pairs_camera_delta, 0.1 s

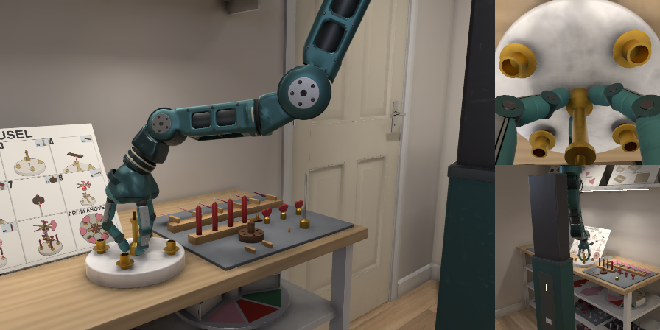R -222 156 856, -1 98 18, 99 -1 12, 23, tips 0 -18 152, 19 11 153, -17 10 151. Base. Camera 1162, 0 -98 -18

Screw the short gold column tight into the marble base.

position x=+1 y=+0 z=+1 rotation rx=+0.0 ry=+0.2 rz=-0.1 grip=+8 thumb thumb_x=+0 thumb_y=-6 thumb_z=-1 index index_x=+4 index_y=+2 index_z=-1 middle middle_x=-5 middle_y=+3 middle_z=+0 | base forward=+0 left=+0 turn_left=+0.0
